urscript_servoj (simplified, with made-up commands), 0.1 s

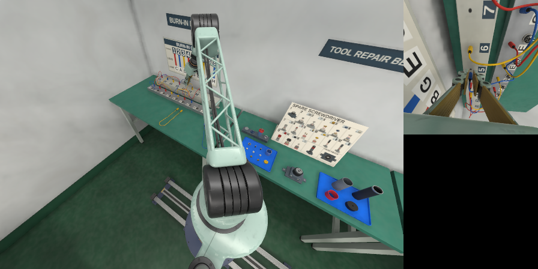R joints 49 66 60 31 36 -65, 851 -796 930, 46 -7 -88, 13 99 -1, 12. Torso joints 224. Base. Camera 23 147 1648, 36 -52 -78, -82 -57 0
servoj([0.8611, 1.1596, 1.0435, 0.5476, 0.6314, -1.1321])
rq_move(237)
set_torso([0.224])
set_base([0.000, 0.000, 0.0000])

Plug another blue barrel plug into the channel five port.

servoj([0.8622, 1.1633, 1.0421, 0.5494, 0.6302, -1.1352])
rq_move(255)
